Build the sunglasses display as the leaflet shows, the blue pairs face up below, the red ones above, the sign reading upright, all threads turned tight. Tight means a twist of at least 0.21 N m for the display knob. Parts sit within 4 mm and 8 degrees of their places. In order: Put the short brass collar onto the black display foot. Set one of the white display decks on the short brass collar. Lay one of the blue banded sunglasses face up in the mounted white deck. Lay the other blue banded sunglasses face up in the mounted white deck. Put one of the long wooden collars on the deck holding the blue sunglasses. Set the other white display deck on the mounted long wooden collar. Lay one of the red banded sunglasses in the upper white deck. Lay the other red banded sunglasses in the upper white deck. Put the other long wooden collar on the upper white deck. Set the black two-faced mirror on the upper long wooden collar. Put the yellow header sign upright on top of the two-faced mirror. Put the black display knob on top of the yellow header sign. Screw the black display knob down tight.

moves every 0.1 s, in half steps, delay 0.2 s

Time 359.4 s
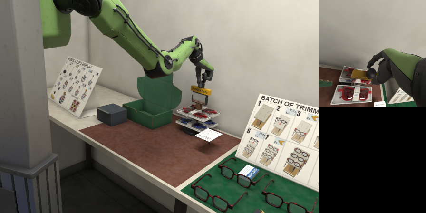C520 R559583564500600501590499544009t498529625i533563626m506545569r490542562e502548488

Rt508506500i495493498
Rt508505500i495494498
Rt509505499i494494497
Rt510505499i493495498
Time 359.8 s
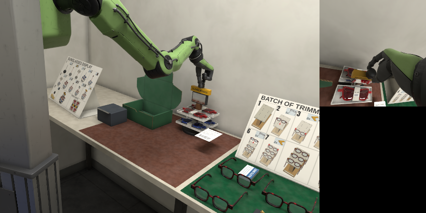C520 R559583564500600501590499544006t500532625i530560626m506545569r490542562e502548488

Rt512505498i493495497
Rt512506498i492494497
Rt513507498i493493497
Rt512509498i494492498
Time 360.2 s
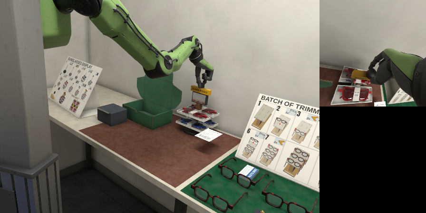C520 R559583564500600501590499544012t505528625i524564626m506545569r490542562e502548488

Rt510510498
Rt505501500i497500500
Rt503498500i498503500
Rt502497500i499503500
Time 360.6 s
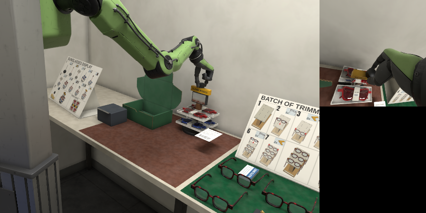C520 R559583564500600501590499544016t515525625i516567626m506545569r490542562e502548488

Rt497498499i504502499
Rt488501499i511499499
Rt483506500i516495500
Rt484508500i514493500
